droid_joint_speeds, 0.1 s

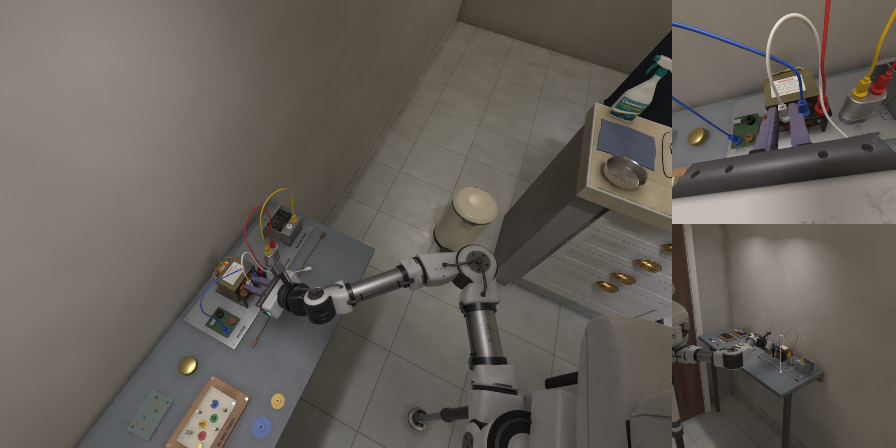R joints 76 97 -96 117 35 -47 74, 851 -150 111, 87 -8 -48, -9 -100 0, 15. Torso joints 607. Base. Camera 575 115 960, 15 -53 -84, -92 -38 7

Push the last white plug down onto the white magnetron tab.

[0.11, 0.02, 0.04, 0.16, 0.01, -0.05, 0.02, 0.86, 0.000, 0.000, 0.000, 0.00]
